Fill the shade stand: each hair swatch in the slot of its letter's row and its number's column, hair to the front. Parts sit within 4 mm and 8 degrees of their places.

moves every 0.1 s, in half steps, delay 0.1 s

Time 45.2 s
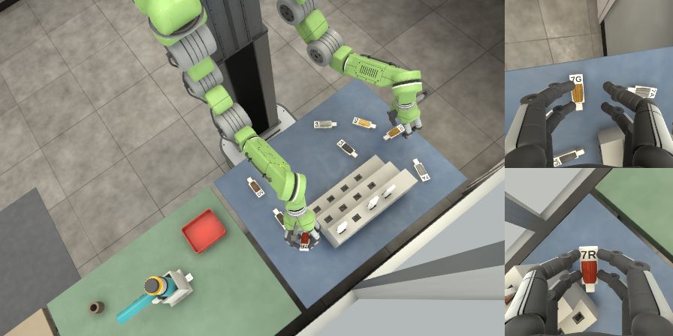C568 R505787295515585450402519505022t518481646i518519646m482520646r482482646e449751388 L596798394516599494546488412040t518528646i518471646m482472647r482528646e532752449

R527460538465482494500 L491526511509492524500
R531462537465482494500 L495520507506496516500
R535464535463482496500 L497514503504500507500
R541468536463482496500 L499508501
R547470536465484494500
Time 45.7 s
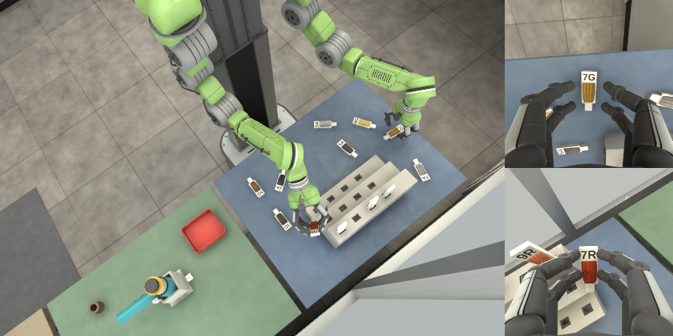C568 R514776304528564428404521481022t518481646i518519646m482520646r482482646e442756401 L595804396500600500550500414040t518528646i518471646m482472647r482528646e537750446

R548474534465484494500
R551476532463484496500
R554474529463484496500
R558474525463484496500
R557478518463482496500
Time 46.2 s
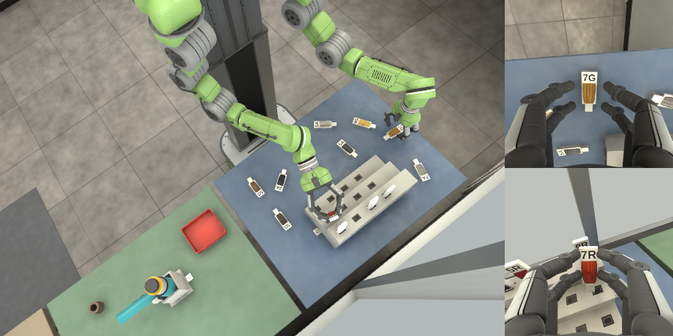C568 R528768312541537417409515462022t518481646i518519646m482520646r482482646e439759405 L595805396500600500550500413040t518528646i518471646m482472647r482528646e537751446

R553484511463482496500
R545490502463482493500
R537498493465484492500
R526504490470486495500
R519506491477488496500
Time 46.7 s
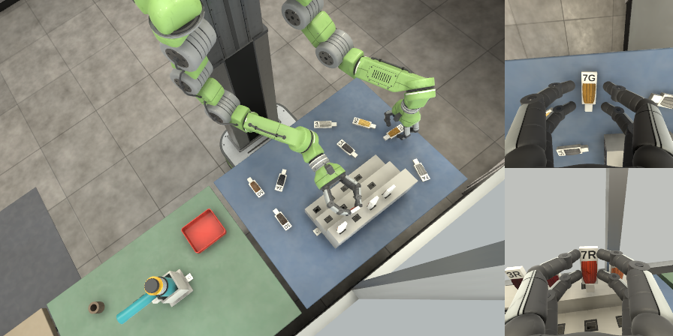C568 R541765312554507416416504446022t518481646i518519646m482520646r482482646e441762404 L595805396500600500550500413040t518528646i518471646m482472647r482528646e537751446

R509508495487492498500
R501506499
hold
hold
hold
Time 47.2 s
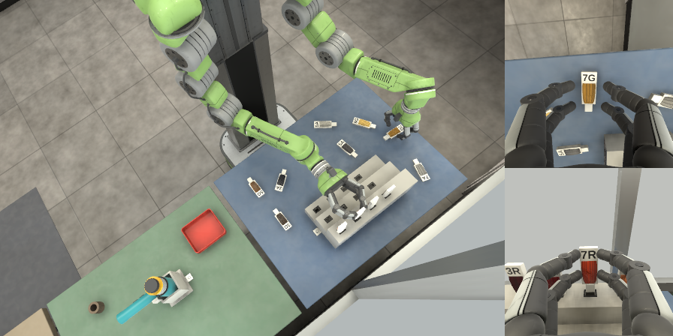C568 R543766311558500419419500442022t518481646i518519646m482520646r482482646e442763403 L595805396500600500550500413040t518528646i518471646m482472647r482528646e537751446

hold
R497500500
R496500498
hold
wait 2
R499498501499500499500 L500510503500498500500
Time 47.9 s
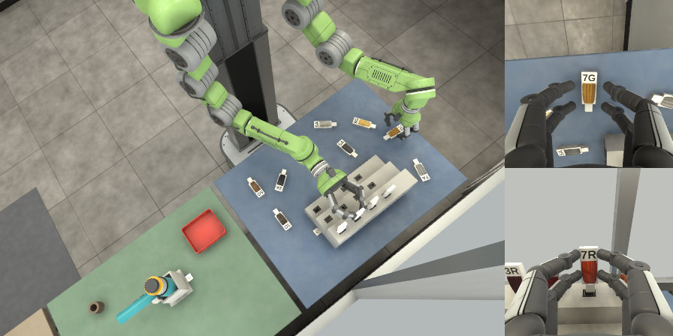C568 R543766311558501419419500442022t518481646i518519646m482520646r482482646e442763403 L595805396500600500550500413040t518528646i518471646m482472647r482528646e537751446

R500502503499498496500 L500524503t500498500i500502500m500503500r500498500
R500506503 L500528503t500495500i500504500m500505500r500495500
R499510501 L500524503i500504500
R497514500 L499520501t500495500i500504500m500505500r500495500
R497512500 L499516501t500495500i500504500m500505500r500496500
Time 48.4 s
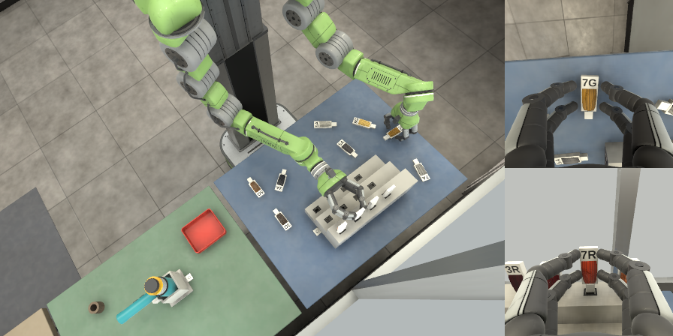C568 R543768311559499419419501441022t518481646i518519646m482520646r482482646e442764403 L595811396500600501551501414032t518524646i518475646m482476646r482524646e537752446

R499510501 Lt500496500i500504500m500505500r500496500
R499508501 L497504503t500496500i500504500m500505500r500496500
Lt500501500i500501500m500501500r500496500
Lt500496498i500506498m500506498r500494498
Lt500489496i500516495m500516495r500485495
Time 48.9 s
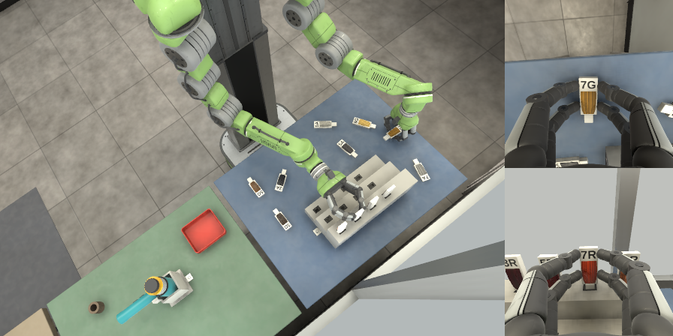C568 R543770311559499419419501441022t518481646i518519646m482520646r482482646e442764403 L595811396500600500551500414026t518520647i518478647m482479647r482521647e537752446

Lt500482493i500524490m500525490r500476490
R499500501t500513495i500482493m500481493r500519493 L497502503t500482493i500525490m500526489r500475490
R499506501t500504498i500494498m500493498r500507498 L496494501
R499510501t500499500i500501500m500501500r500499500 L494482500499500499500
R499510501t500499500i500501500m500501500r500499500 L490464493498506491500
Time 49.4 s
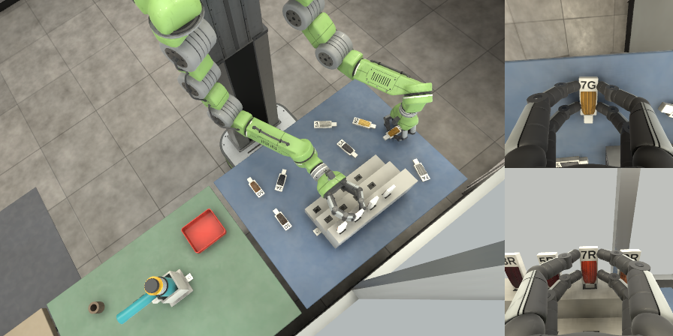C568 R543772311559499419419501441025t518480646i518520646m482521646r482480646e442764403 L595810396500600500551500414022t518518646i518480646m482481646r482519646e536752447

R499506501t500498500i500501500m500501500r500499500 L484452485496510484500
Rt500498500i500502500m500502500r500498500 L474450478495516477500
R496498501t500494500i500506500m500506500r500493500 L470454473495520472500
R491494508i500506500m500506500r500492500 L463464466493522469500
R487490515499500499500t500496500r500494500 L459474459493522469500
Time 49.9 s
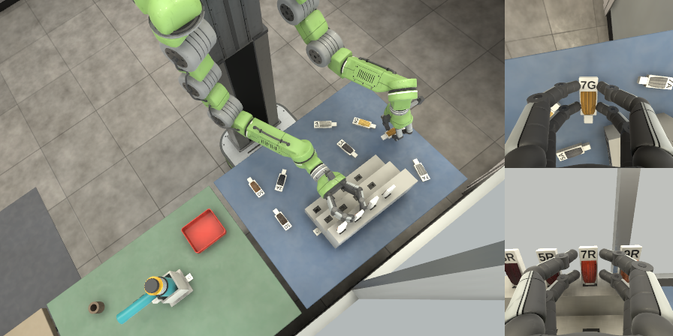C568 R543772312559499419419501441036t518474646i518526646m482526646r482474647e441765404 L589799389521597494536486408022t518518646i518480646m482481646r482519646e527754451

R478490520496502496500t500498500 L454480453493522469500
R465490521495508491500i500501500 L451480450493522469500
R447496514495518494500 L448480447493522469500
R432504503494528500500 L448478447493522469500
R420516487498534507500 L448476447493522469500
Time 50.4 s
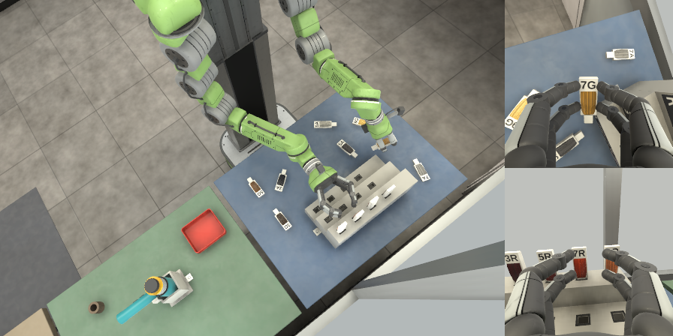C568 R532771315549494413413502451040t518472646i518528646m482528646r482471647e435765408 L577793375546587481511474404022t518518646i518480646m482481646r482519646e519756456

R413520477502536511500 L450478449493522469500
R405524471508536514500 L451478450493522469500
R398526469512534513500 L451478450493522469500
R392524469517530512500 L451478450493522469500
R391524470521528514500 L450478449491524470500
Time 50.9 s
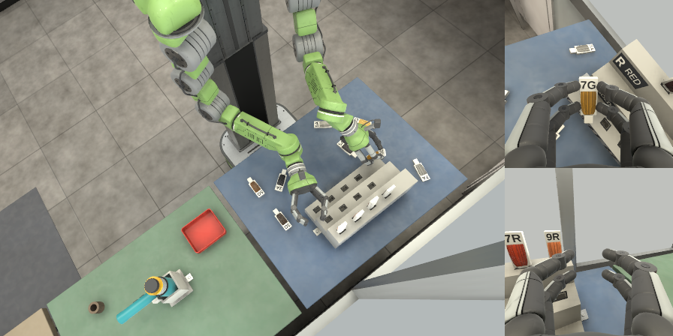C568 R506778307521506402403494478040t518472646i518528646m482528646r482471647e429765412 L565787361564569466483469406022t518518646i518480646m482481646r482519646e515758458

R391522473522528515500 L451480450493524469500
R392522477522526515500 L454480450493522469500
R390522482522526512500 L454480450493522469500
R390522484522526512500 L454480450493522469500
R389520489522526512500 L454482450493524469500
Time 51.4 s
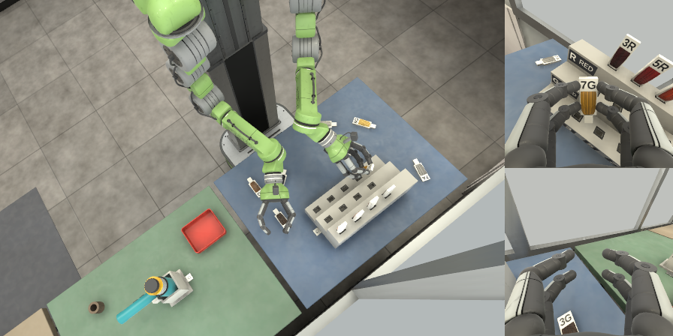C568 R476785301497527404401484499040t518472646i518528646m482528646r482471647e425763417 L552781347572547448456473414022t518518646i518480646m482481646r482519646e514759455

R389518491521526511500 L452482449493524469500
R388516497518526511500 L454480447491522470500
R387516501515526510500 L457482447493522469500
R387514504512526508500 L461486449493522469500
R388512506510528507500 L468490451493522469500
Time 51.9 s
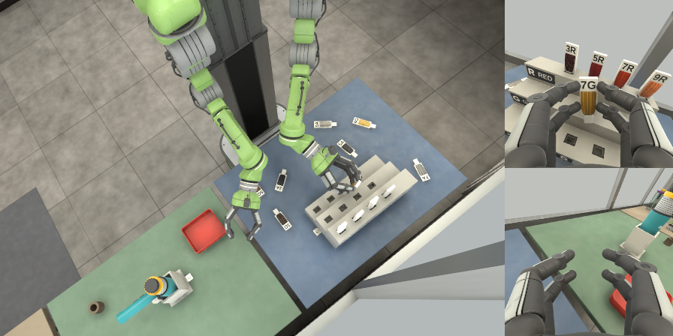C568 R446790300473540413405474517040t518472646i518528646m482528646r482471647e426761423 L541776331570522432434484427022t518518646i518480646m482481646r482519646e511760450

R387508507507526507500 L475498458493522469500
R386508510507526507500 L483504467493522469500
R386504510505526506500 L488508478494520473500
R386504510504524504500e523508504 L492510486495516480500e501502501
R384502510503522506500 L496510493498510489500e501502499
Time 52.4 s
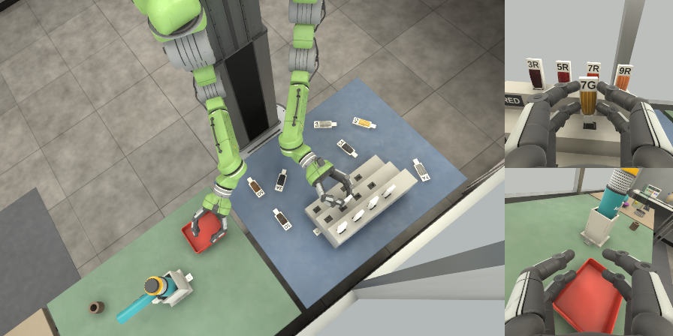C568 R415793302453544424412468536040t518472646i518528646m482528646r482471647e431761426 L536777322560502420420499440022t518518646i518480646m482481646r482519646e511761447

R385500511503522506500 L500508500
R385496511504522504500
R385494511506522503500 L500498503
R385494511508522503500
R385492511508522503500
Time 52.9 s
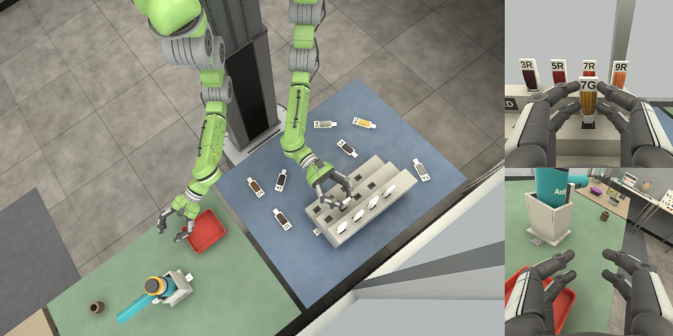C568 R385793305438546436421463550040t518472646i518528646m482528646r482471647e436762421 L536778322558500419419500442022t518518646i518480646m482481646r482519646e511762447

R385490514514520501500
R388486517520518498500
R397482522527514491500
R413478524530508488500
R440478523527502488500
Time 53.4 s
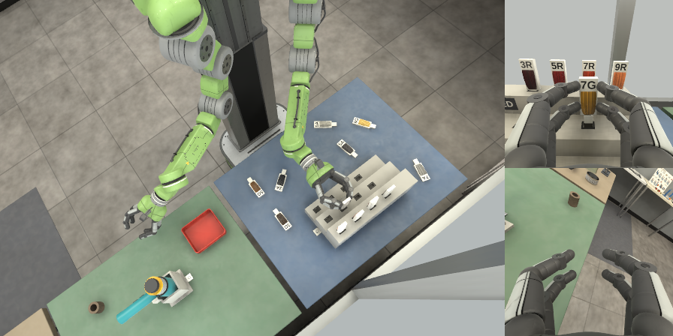C568 R357790310434560455426457552040t518472646i518528646m482528646r482471647e433761407 L535778322558501419419500442022t518518646i518480646m482481646r482519646e511761447

R465482518522500491500
R485488514512500495500
R495492507504500499500
hold
hold
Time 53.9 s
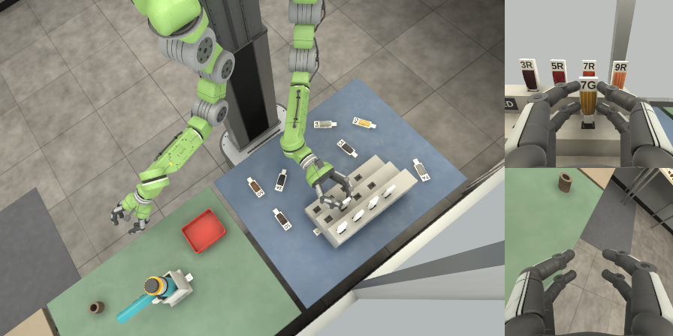C568 R352788313437567461424455547040t518472646i518528646m482528646r482471647e431759403 L536778322558500419419500442022t518518646i518480646m482481646r482519646e511762447

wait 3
R503498503
hold
R501498504
hold
hold
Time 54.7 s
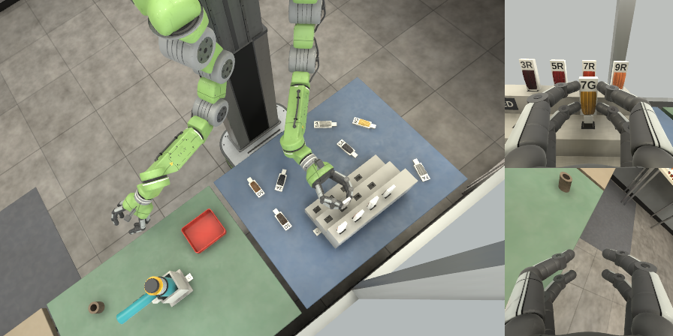C568 R353788313437567461424455547040t518472646i518528646m482528646r482471647e431759403 L535778322558500419419500442022t518518646i518480646m482481646r482519646e511762447

L500502503499500499500
L500506503499500496500
L500510503
L500514503
L500514503
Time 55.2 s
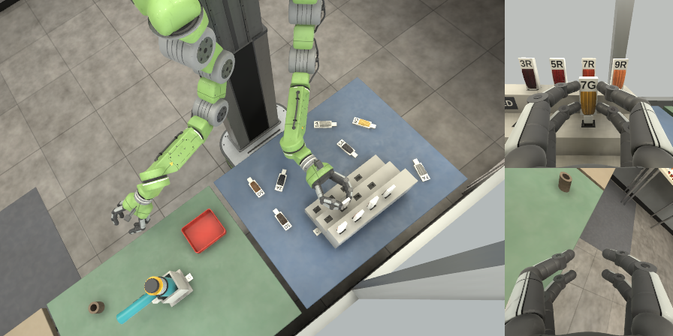C568 R353788313437567461424455547040t518472646i518528646m482528646r482471647e431759403 L535780322558499419419502442022t518518646i518480646m482481646r482519646e511762447

L500512503
L500510503
L500508503
hold
hold
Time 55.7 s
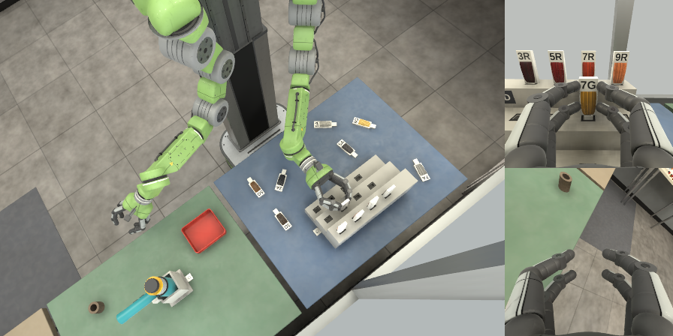C568 R353788313437567461424455547040t518472646i518528646m482528646r482471647e431759403 L535782322558499419419502442022t518518646i518480646m482481646r482519646e511762446

hold
hold
hold
L503498503
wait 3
L500506503t500491497i500513496m500513496r500487496
L500512503t500501500i500501500m500501500r500499500
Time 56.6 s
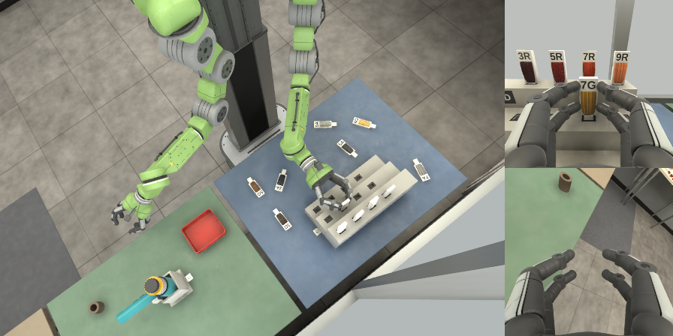C568 R353788313437567461424455547040t518472646i518528646m482528646r482471647e431759403 L535783322558499419419502442022t518518646i518480646m482481646r482519646e511762446

L500510503i500499500m500499500r500501500
L500506503t500501500i500499500m500499500r500501500
Lt500501500i500498500m500498500r500501500
Lt500502500i500498500m500498500r500502500
L495496510t500508500i500493500m500493500r500507500
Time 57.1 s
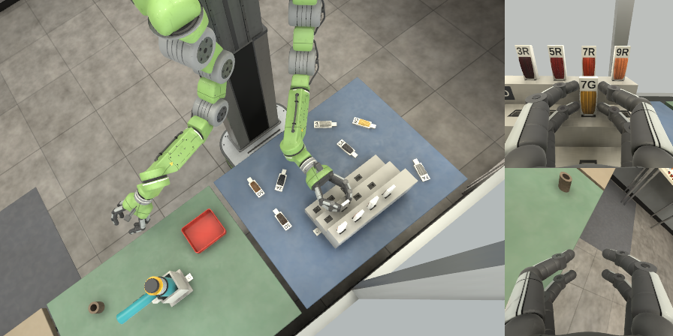C568 R353788313437567461424455547040t518472646i518528646m482528646r482471647e431759403 L535785322558499419419502442028t518521646i518477646m482478647r482522646e511762446

L491492517501500501500t500507500i500495500m500494500
L479488525506500503500
L471486530508500506500
L461488531515500510500
L454494527525498518500
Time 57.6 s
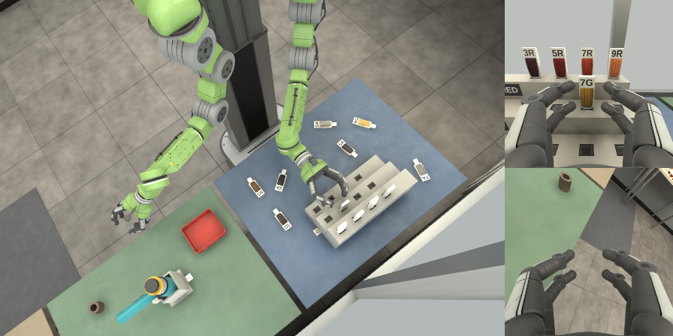C568 R353788313436567461424455547040t518472646i518528646m482528646r482471647e431759403 L529783328558507419419502442040t518528646i518472646m482472647r482528647e511762452

L453500519529500522500
R501498501 L451506512530500524500
L447510514532500522500
L437512517533500524500
Re500498500 L433512519533500524500e484490477
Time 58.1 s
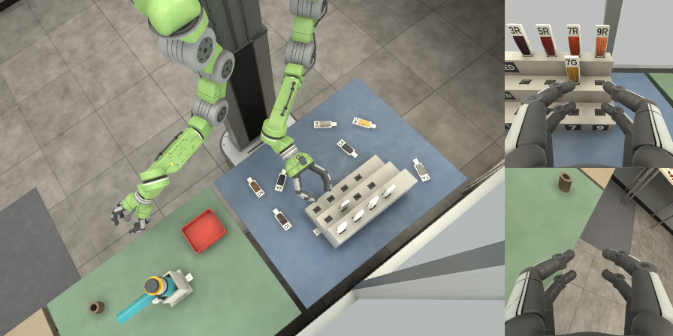C568 R353788313437567461424455547040t518472646i518528646m482528646r482471647e431759403 L515786332553541426419501442040t518528646i518472646m482472647r482528647e509758451

L431510520533500524500
L434510520532500525500
L436510519532500525500
L437510517533500524500
L438510519533500524500
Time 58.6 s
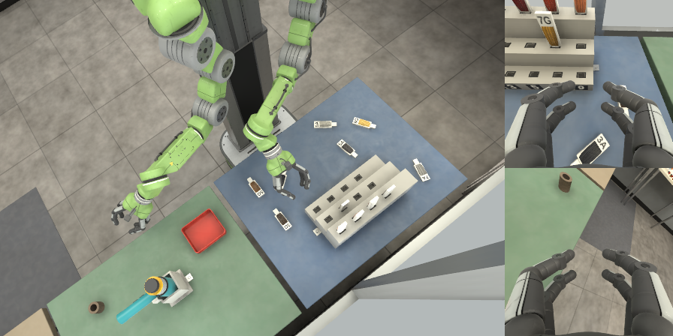C568 R353788313437567461424455547040t518472646i518528646m482528646r482471647e431759403 L496790337541571442418501442040t518528646i518472646m482472647r482528647e503754443

L440512517532500525500
L440512515532502525500
L439512516533502524500
L437512517533500524500
L439514516532500522500
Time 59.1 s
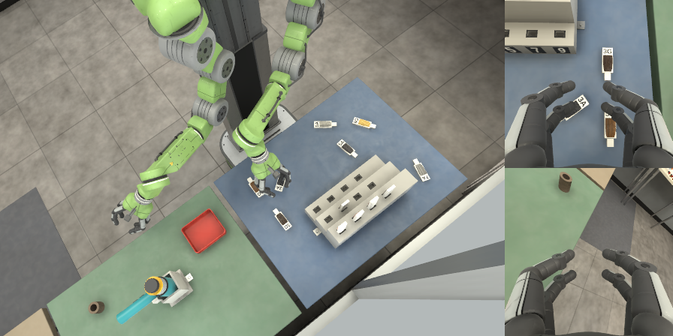C568 R353788313437567461424455547040t518472646i518528646m482528646r482471647e431759403 L479794342523591466418500443040t518528646i518472646m482472647r482528647e498748432

L443518515532500522500
L450524514533500524500
L459528511533500524500
L467526509527500521500
L476524506521500516500
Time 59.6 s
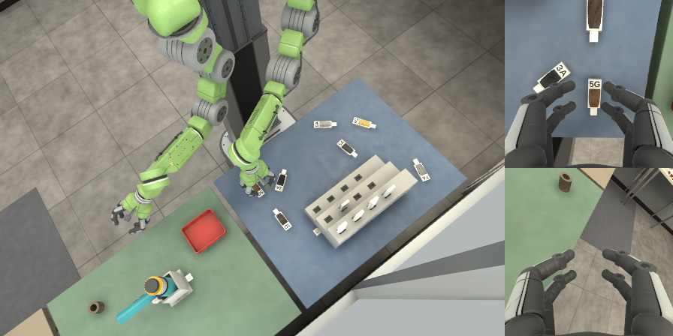C568 R353788313437567461424455547040t518472646i518528646m482528646r482471647e431759403 L466801345504600494418500443040t518528646i518472646m482472647r482528647e494741420

L488520505511500509500
L496516504
hold
hold
L501498501
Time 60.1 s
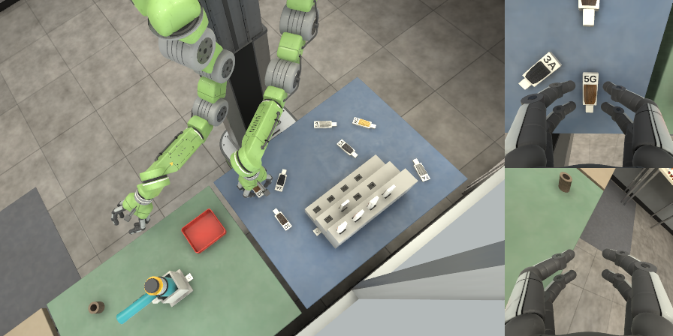C568 R353788313437567461424455547040t518472646i518528646m482528646r482471647e431759403 L464804346500600499418500443040t518528646i518472646m482472647r482528647e494741418

hold
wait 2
L500510500501500501500
L501522499t500498500i500503500m500503500r500497500
L501526499t500495500i500505500m500505500r500495500
L501526499m500505500
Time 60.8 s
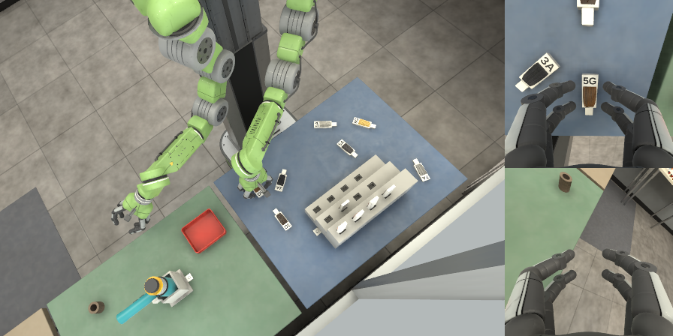C568 R353788313437567461424455547040t518472646i518528646m482528646r482471647e431759403 L464808345500600500418500443037t518527646i518473646m482473647r482527646e494741416

L500520500t500495500i500505500m500505500r500495500
L500514503t500496500i500505500m500505500r500495500
L501508504t500496500i500505500m500505500r500495500
Lt500496500i500505500m500505500r500495500
Lt500498499i500504499m500504499r500496499
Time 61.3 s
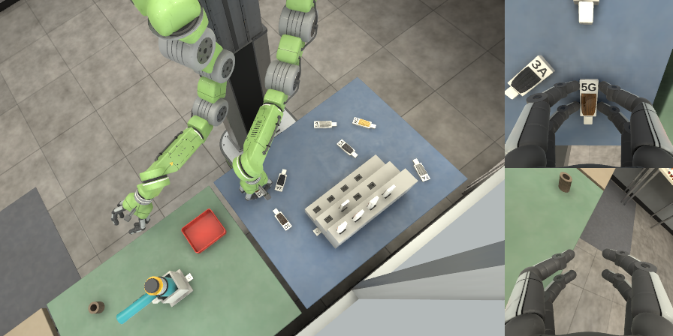C568 R353788313437567461424455547040t518472646i518528646m482528646r482471647e431759403 L464811345500600500418500443025t518521647i518479647m482479647r482521647e494742416

Lt500491497i500514495m500514495r500486495
Lt500484493i500523490m500523490r500477490
Lt500482493i500526489m500526489r500474489
R501498501501500499500 Lt500483493r500475489
R506498497504498496500 L503492503
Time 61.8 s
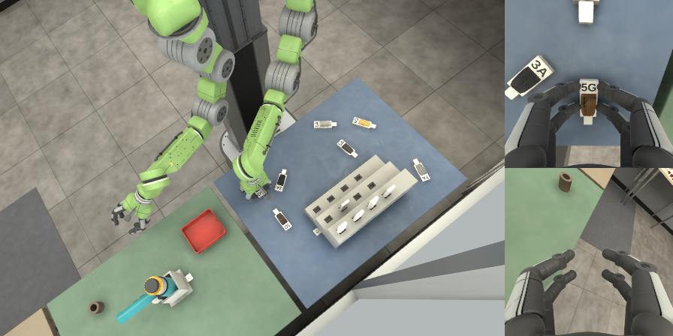C568 R353788313437567461424455547040t518472646i518528646m482528646r482471647e431759403 L464812345500600500418500443022t518519646i518481646m482481646r482519646e494742416

R516500491510494493500 L506482503499500499500
R533500489515488489500 L513464502492500494500
R549500488520484487500 L521454502485500490500
R571502491522482485500 L534448501478500485500
R589500494520482487500 L544450500471500480500
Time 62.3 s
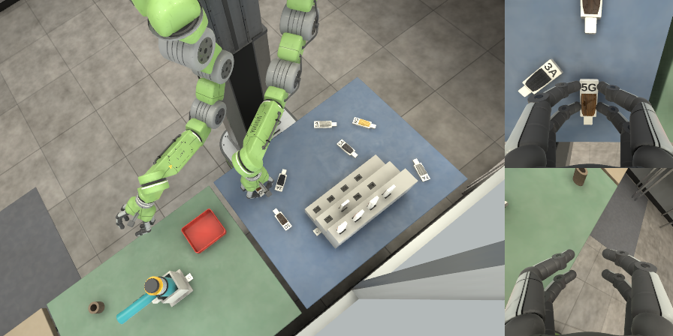C568 R361789310446577465417456534040t518472646i518528646m482528646r482471647e430757399 L467804344505600492418500443022t518519646i518481646m482481646r482519646e495743422

R603502500520482489500e510500502 L555460498468500478500e506510527
R609502503517482492500 L564468495468498478500
R610502504514484492500 L574474494468498478500
R613504507514486492500 L581476493467498476500
R613502510514486495500 L584476493467498476500
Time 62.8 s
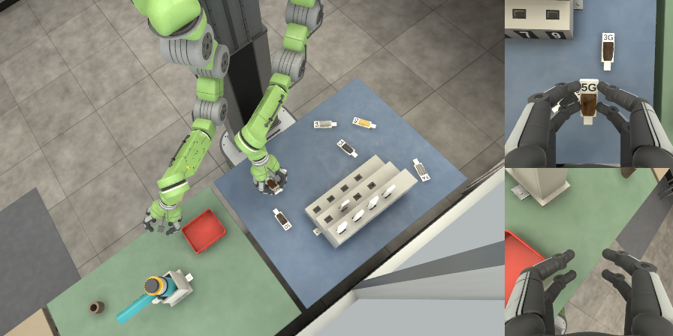C568 R389790310457586471410459513040t518472646i518528646m482528646r482471647e433756401 L484795342524591465418499442022t518519646i518481646m482481646r482519646e501749435

R611502511514484495500 L584476493468498478500
R610502513513484493500 L582476495468498478500
R613502513513484493500 L582476495467498476500
R613502513512484495500 L582476495467498476500
R611502511512484495500 L584476493468498478500
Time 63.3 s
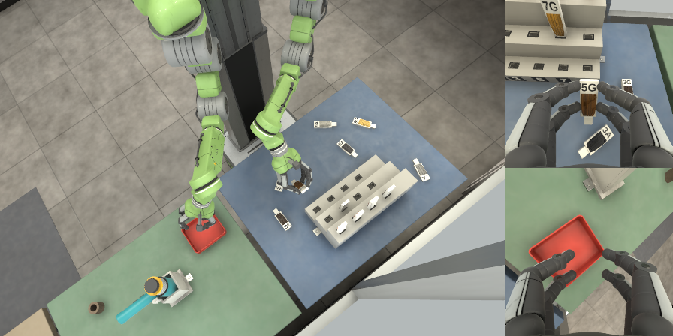C568 R419791313465590476407463495040t518472646i518528646m482528646r482471647e435754402 L507788339541570442419499441022t518519646i518481646m482481646r482519646e508755448

R611502511513482493500 L584476493468498478500
R611502509514482492500 L585474495467496476500
R611502509513482491500 L587474493467496476500
R612502506513480491500 L588476492468498475500
R612502506515480489500 L585478489468498475500
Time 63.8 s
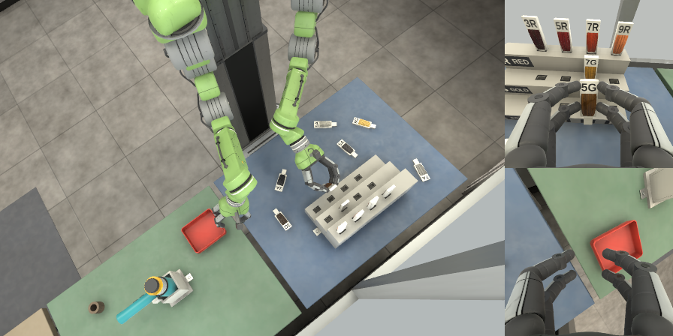C568 R448792315473595482408469476040t518472646i518528646m482528646r482471647e439751395 L530780336554541427420498440022t518519646i518481646m482481646r482519646e513759458

R612502503515480486500 L577484489468500475500
R610506501515478484500 L563490488468500475500
R608514501516476482500 L547498489470502476500
R592524499518476481500 L527504491477502481500
R572534499516476479500 L513506493482502487500
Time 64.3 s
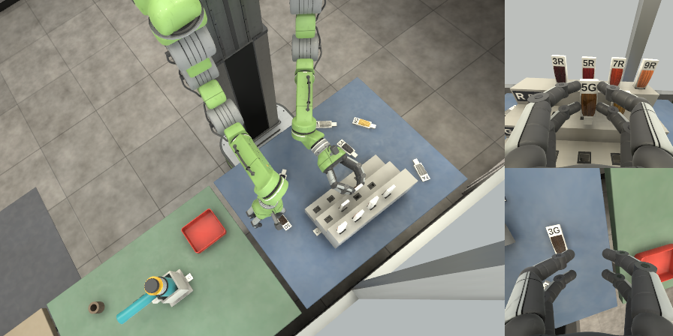C568 R477795315487599492412485455040t518472646i518528646m482528646r482471647e448749385 L547777332559508420419499441022t518519646i518481646m482481646r482519646e514763459

R548536499512480481500 L506506497490502493500
R527532500509486483500 L501504501
R510526499 L500500503499500499500
R503518500
hold
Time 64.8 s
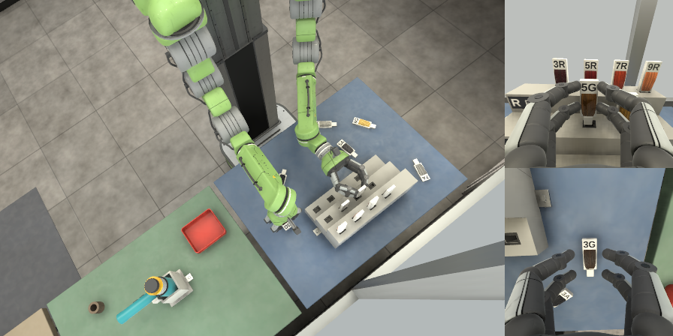C568 R487803315499600500418500443040t518472646i518528646m482528646r482471647e449750381 L548778331558501419419500442022t518519646i518481646m482481646r482519646e514764458

R500500500499500499500
hold
hold
hold
hold
R499514501 L497496500
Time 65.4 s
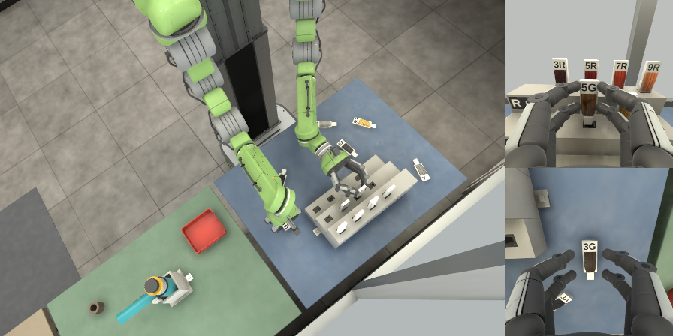C568 R487804315500600500418500443040t518472646i518528646m482528646r482471647e449751382 L549778331558501419419500442022t518519646i518481646m482481646r482519646e514764458

R499528501t500502500i500498500m500498500r500503500 L494496500497500500500
R499530501t500504500i500496500m500495500r500505500 L496502498
R500526500t500504500i500496500r500505500 L499510501
R501520501t500504500i500496500m500496500r500505500 L500514503
R500514503t500504500i500496500m500496500r500505500 L500514503
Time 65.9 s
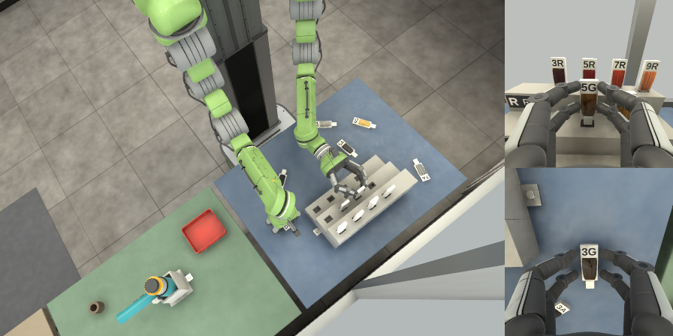C568 R487811315500600500418500443031t518476646i518524646m482524646r482477647e449753382 L548780331558500419419499442022t518519646i518481646m482481646r482519646e514764458

R499506501t500504500i500496500m500496500r500505500 L500510503
Rt500504500i500496500m500496500r500505500 L500506503
Rt500504500i500496500m500496500r500505500
Rt500502499i500496499m500496499r500505499 L500502500
Rt500509497i500486495m500486495r500514495
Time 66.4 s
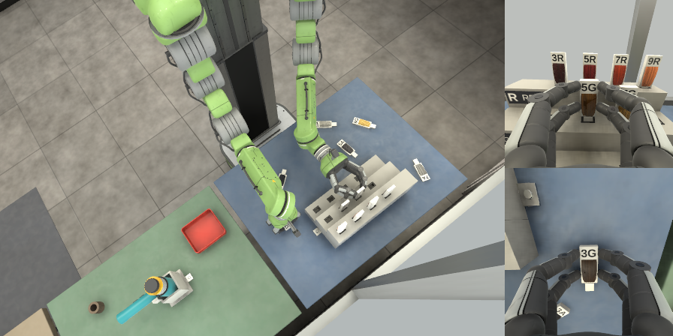C568 R487811314500600500418500443025t519480647i518521647m482521647r482480647e449753382 L548781331558499419419499442022t518519646i518481646m482481646r482519646e514764457

Rt500516493i500476490m500476490r500524490
Rt500518493i500475489m500474489r500526489
Rt500517493r500525489
L499498501
hold
L499498501
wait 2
L499506501t500491497i500513496m500513496r500487496
L499512501t501500500i500501500m500501500r500499500
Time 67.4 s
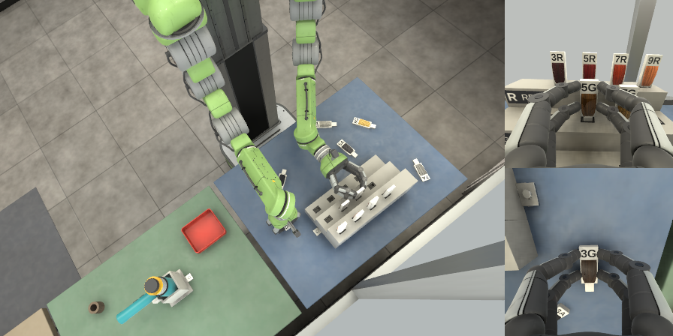C568 R487812314500600500418500443022t519481646i518519646m482519646r482481646e449753382 L548782331558500419419500442022t518519646i518481646m482481646r482519646e514764457

L499512501t500501500i500499500m500499500r500501500
L499506501t500501500i500499500m500499500r500501500
Lt500502500i500499500m500499500r500502500
Lt500503500i500498500m500498500r500503500
L494496508500502500500t500506500i500493500m500494500r500507500
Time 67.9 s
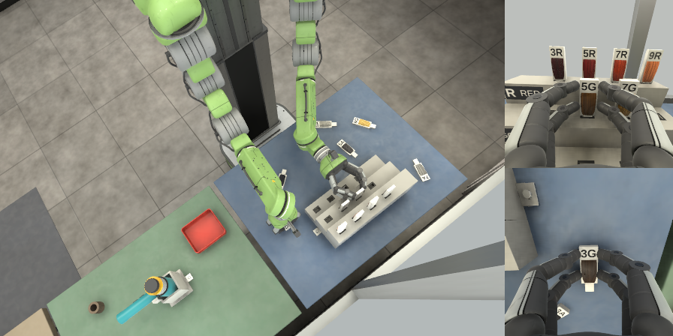C568 R487812314500600500418500443022t519481646i518519646m482519646r482481646e449753382 L548784331558500419419499442028t519523646i518478647m482478647r482522646e514764456

L491490517i500494500
L483484526500504500500t500504500
L480480535501506499500m500498500
L480480540505510493500i500499500r500501500
L486484540508512485500
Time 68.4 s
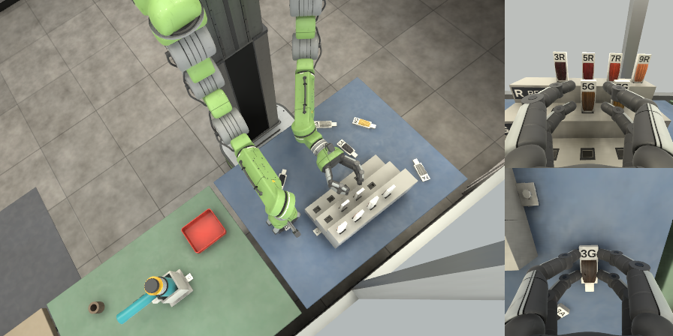C568 R487812314500600500418500443022t519481646i518519646m482519646r482481646e449753382 L543780338554500416416502446040t519528646i518472647m482472647r482528647e514764466

L497494535511514476500
L506502530515516469500
L509506530515516467500
L510506534514514465500
L511506536513512464500
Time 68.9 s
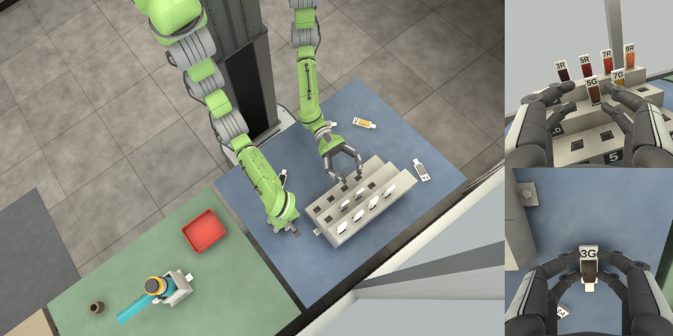C568 R487812314500600500418500443022t519481646i518519646m482519646r482481646e449753382 L544781346542499409414531459040t519528646i518472647m482472647r482528647e514763478

L511504533513512464500
L511506533513512464500
L511506533513510464500
L510506534513508464500
L509504533516508464500
